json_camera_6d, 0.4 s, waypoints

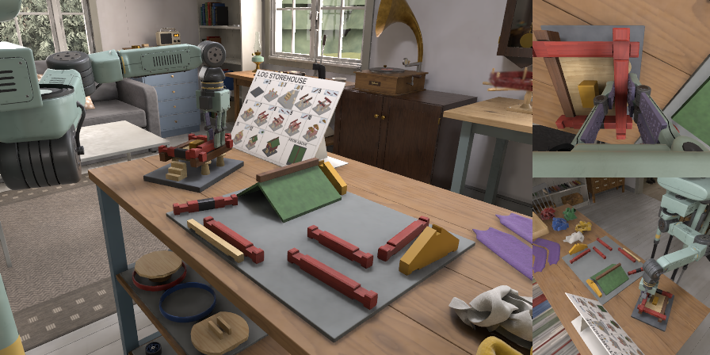R -153 -113 1233, 0 93 37, 89 17 -42, 19. Base. Camera 1253, 0 -93 -37
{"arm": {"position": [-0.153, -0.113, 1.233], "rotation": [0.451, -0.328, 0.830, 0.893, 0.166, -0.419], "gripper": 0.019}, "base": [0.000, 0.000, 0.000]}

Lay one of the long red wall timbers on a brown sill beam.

{"arm": {"position": [-0.153, -0.113, 1.233], "rotation": [0.451, -0.328, 0.830, 0.893, 0.166, -0.419], "gripper": 0.030}, "base": [0.000, 0.000, 0.000]}
